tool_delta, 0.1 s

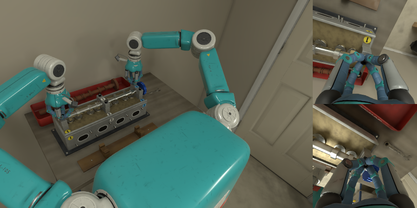R -49 565 835, 0 100 0, 90 0 43, 8, tips 0 -8 123, 11 0 122, 0 13 123, -11 0 123. L -296 562 549, -1 100 1, 22 1 -98, 9, tips 0 8 122, 10 0 122, 0 -14 122, -11 0 122. Base. Camera 732, 8 64 76, 99 -12 0

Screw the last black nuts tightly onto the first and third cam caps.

R500501500500500498502t500498500i502500500m500501500r498500500 L499501503500500497502t500502500i502500500m500499500r498500500 B500500500
